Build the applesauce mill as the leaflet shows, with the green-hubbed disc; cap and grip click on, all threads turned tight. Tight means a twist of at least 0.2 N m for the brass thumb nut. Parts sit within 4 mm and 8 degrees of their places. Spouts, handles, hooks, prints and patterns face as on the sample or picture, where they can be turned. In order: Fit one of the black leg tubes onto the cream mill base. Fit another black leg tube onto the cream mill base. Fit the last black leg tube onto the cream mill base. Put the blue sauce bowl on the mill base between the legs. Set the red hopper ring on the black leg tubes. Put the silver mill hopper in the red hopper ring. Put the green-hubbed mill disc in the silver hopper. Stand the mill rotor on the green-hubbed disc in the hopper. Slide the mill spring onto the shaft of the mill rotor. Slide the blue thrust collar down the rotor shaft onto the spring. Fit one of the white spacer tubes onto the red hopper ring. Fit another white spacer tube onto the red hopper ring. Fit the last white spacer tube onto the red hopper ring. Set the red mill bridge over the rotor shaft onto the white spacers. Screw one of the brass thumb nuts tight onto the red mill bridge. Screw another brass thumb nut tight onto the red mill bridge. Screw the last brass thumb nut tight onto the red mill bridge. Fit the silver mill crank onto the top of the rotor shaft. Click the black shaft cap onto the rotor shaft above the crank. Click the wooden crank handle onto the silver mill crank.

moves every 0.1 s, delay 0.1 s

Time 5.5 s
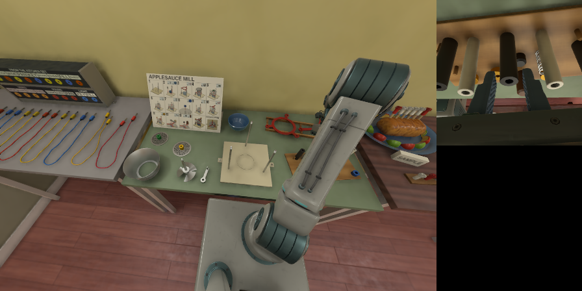C554 R619647349501588452600501504032e573544321

hold
R500501500
R500500500500500499478
R500500500
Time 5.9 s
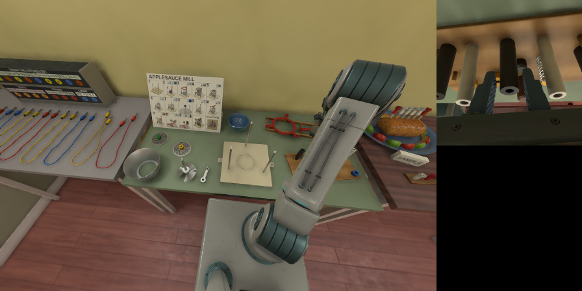C554 R619648349501588452600501504032e574544322

hold
hold
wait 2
R500495500
R500488500
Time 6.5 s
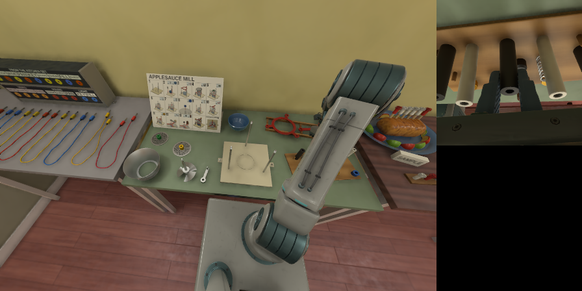C554 R619648349502588452600500504020e573544322

R500475500
R498464501
R492453502
R485448504500499501500
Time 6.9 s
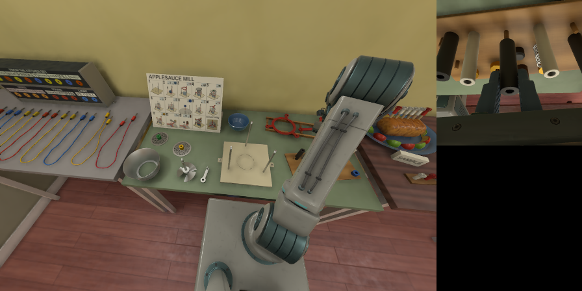C554 R618637349502588452600500504020e570538317

R474449507
R465455509500498500500
R456464511
R450472512499498500500
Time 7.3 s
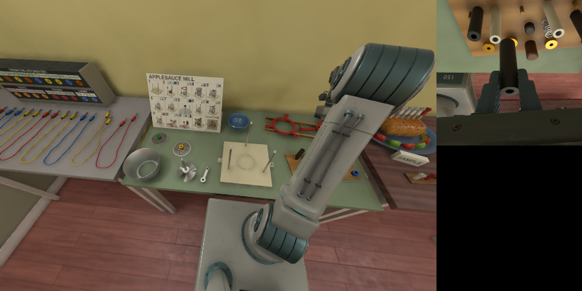C554 R609619352502588453600500506020e563533311

R447478514499498501500
R446481515499498501500
R445482514500498500500
R445482514500498500500
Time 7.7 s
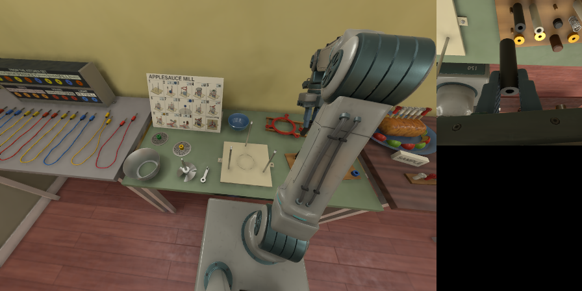C554 R588609357504588452600501509020e555529308

R445482514500498500500
R445482515500498500500
R445482515500498501500
R445482514500497501500
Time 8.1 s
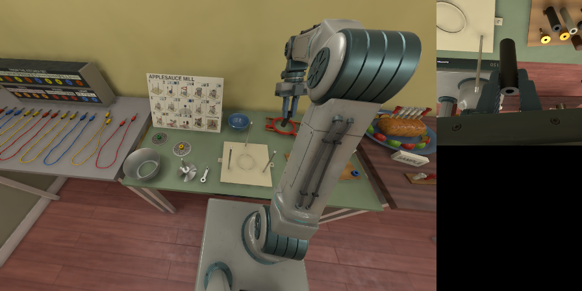C554 R562601363506588452599500512020e546527307

R447482514
R450484513500498500500
R458490511
R468498508500499500500
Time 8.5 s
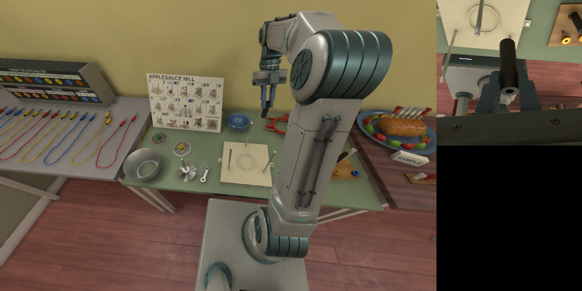C554 R541594369507588453599500516020e540529310

R482506505
R492510502
R498508501
R500503500
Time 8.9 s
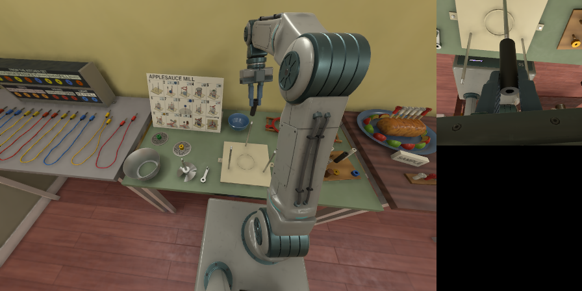C554 R534596371508588453599500516020e538530312

hold
hold
hold
R501500496
R502501491
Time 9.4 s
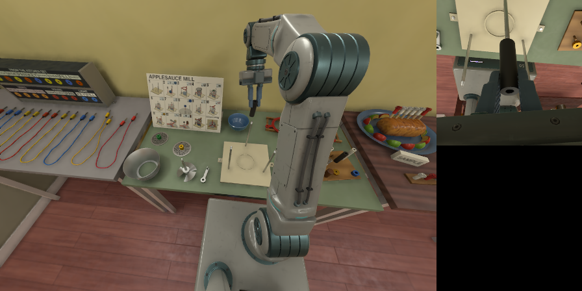C554 R534596371507588453599500516020e538530312

R502503489
R502505490
R501508495
R500510498
